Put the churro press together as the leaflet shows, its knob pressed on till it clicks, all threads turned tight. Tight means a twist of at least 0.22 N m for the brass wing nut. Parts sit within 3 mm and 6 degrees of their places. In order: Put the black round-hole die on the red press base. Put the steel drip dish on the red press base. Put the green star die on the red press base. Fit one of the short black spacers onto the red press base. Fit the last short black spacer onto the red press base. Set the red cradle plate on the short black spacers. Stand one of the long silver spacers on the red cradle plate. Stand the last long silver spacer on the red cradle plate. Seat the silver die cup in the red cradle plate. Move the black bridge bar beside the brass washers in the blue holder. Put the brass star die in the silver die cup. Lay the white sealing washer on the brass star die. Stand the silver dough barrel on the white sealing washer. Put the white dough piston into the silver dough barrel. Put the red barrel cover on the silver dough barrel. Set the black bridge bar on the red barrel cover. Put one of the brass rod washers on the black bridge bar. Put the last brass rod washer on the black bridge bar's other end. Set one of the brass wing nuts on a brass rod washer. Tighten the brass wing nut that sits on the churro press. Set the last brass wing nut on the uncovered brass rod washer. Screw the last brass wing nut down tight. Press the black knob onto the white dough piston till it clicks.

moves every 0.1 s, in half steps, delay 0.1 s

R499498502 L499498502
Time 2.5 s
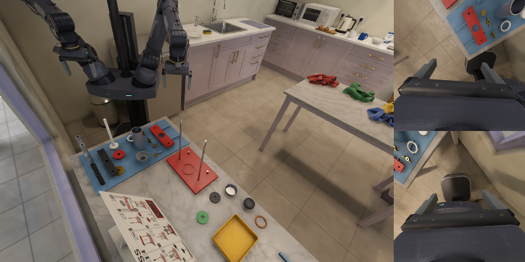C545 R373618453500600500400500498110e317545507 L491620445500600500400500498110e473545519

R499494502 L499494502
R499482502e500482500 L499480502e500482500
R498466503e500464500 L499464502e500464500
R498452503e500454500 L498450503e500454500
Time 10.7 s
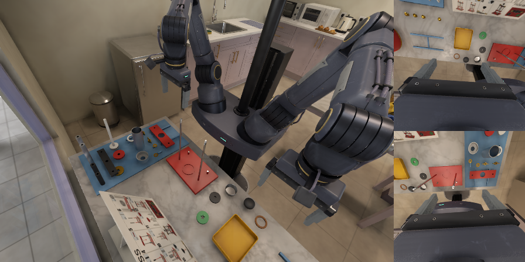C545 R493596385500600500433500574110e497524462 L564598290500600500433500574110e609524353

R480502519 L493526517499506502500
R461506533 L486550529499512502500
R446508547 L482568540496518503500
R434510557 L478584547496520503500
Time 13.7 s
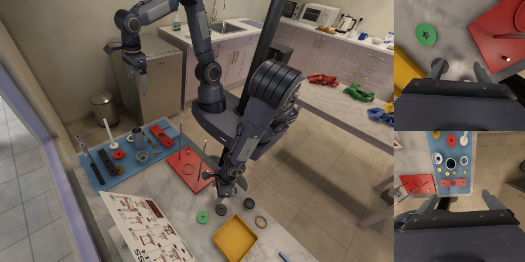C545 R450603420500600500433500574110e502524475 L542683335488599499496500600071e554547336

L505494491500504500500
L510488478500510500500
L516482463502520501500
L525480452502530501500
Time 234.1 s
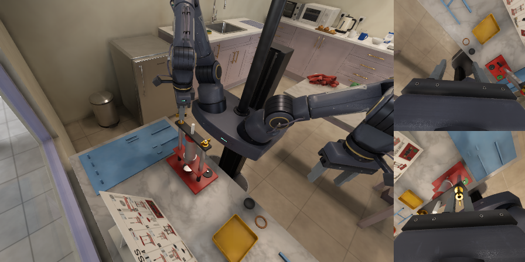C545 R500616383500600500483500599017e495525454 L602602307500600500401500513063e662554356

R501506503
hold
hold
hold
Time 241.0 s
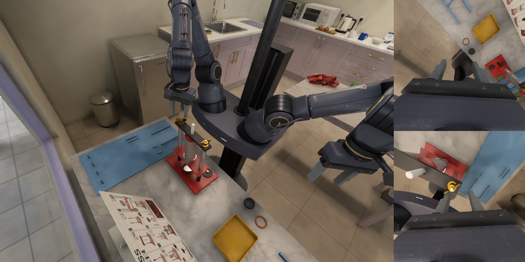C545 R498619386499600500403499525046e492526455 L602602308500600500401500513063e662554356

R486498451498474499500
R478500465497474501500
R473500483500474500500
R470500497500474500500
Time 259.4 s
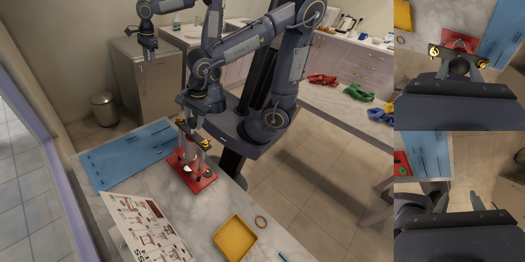C545 R454602471500600500433500574052e527524492 L512611368500600500423500564046e580519389

L504474500
L504476500
L503480499
L503488499
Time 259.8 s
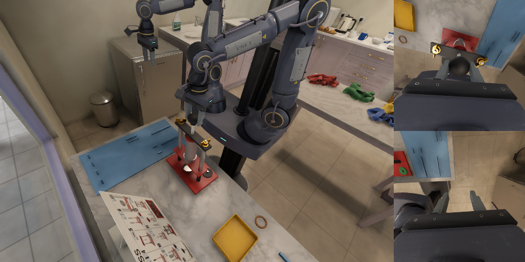C545 R454602471500600500433500574052e527524492 L512606368500600500423500564046e582519388

hold
hold
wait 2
L503510499
L503518499
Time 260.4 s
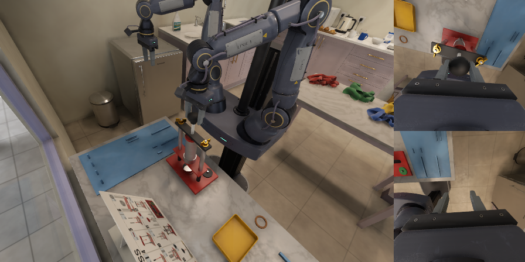C545 R454602471500600500433500574052e527524491 L512606368500600500423500564046e582519388

L503522499
L503518499
L504516500
L504512500
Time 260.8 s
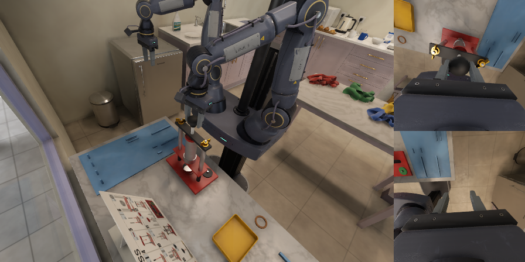C545 R454602471500600500433500574052e527524491 L512610368500600500423500564046e580519388

hold
L503500499
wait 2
L503500499500500500518
hold
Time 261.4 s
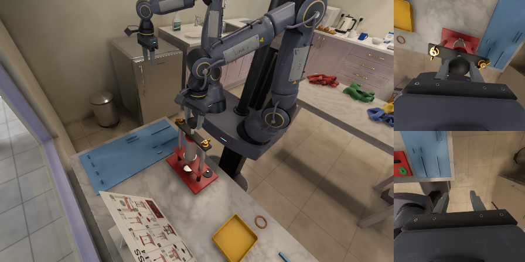C545 R454602471500600500433500574052e527524491 L512611368500600500423500564046e579519388

hold
hold
hold
hold
L503494499
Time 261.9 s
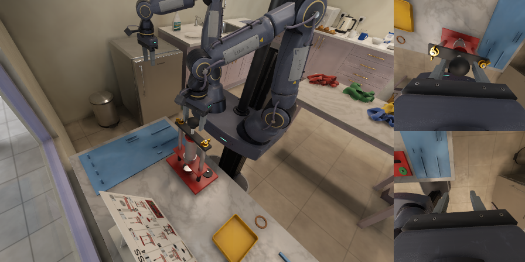C545 R454602471500600500433500574052e527524491 L512612368500600500423500564064e579519388

L503484499
L505472498500500500536
L509462496
L524460486
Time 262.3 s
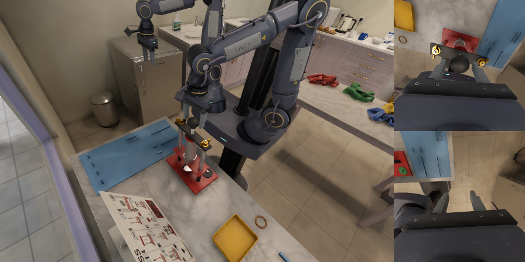C545 R454602471500600500433500574052e527524491 L512606368500600500423500564064e582518387

L544466474
L562468464e565494470
L574466454e578496459
L575466453e582502448
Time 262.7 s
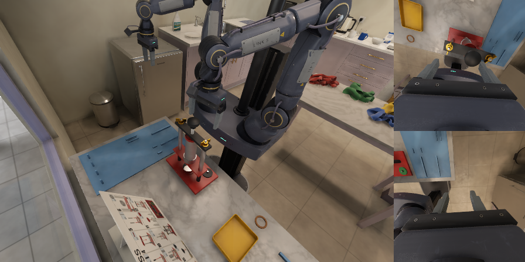C545 R454602471500600500433500574052e527524491 L524599360500600500423500564100e596517380

L569470459e577508445
L555476467
L537484479
L520492488
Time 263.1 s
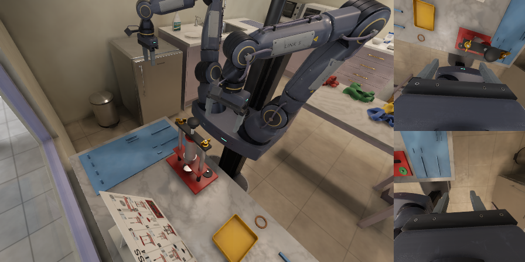C545 R454602471500600500433500574052e527524491 L535594353500600500423500564100e610519370

hold
hold
hold
hold
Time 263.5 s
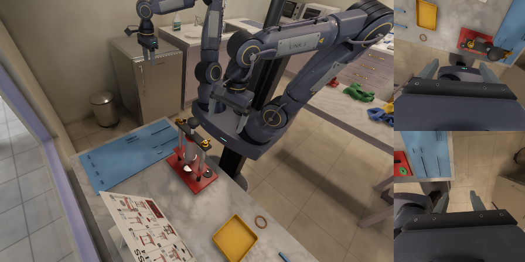C545 R454602471500600500433500574052e527524491 L536594353500600500423500564100e611519369

L502498501
L501498503
hold
hold
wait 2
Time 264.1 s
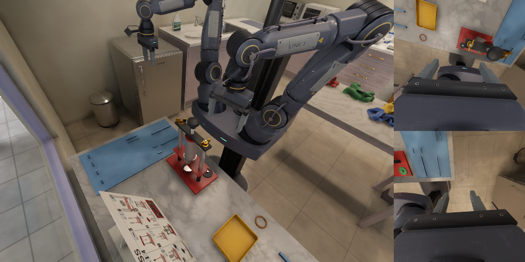C545 R454602471500600500433500574052e527524491 L536593353500600500423500564100e611519369

hold
hold
hold
hold
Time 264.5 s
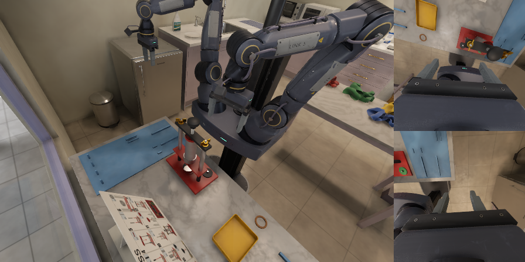C545 R454602471500600500433500574052e527524491 L536593353500600500423500564100e611519369

hold
hold
hold
hold
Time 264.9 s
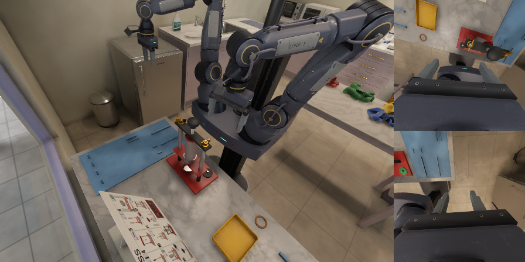C545 R454602471500600500433500574052e527524491 L536593353500600500423500564100e611519369

done
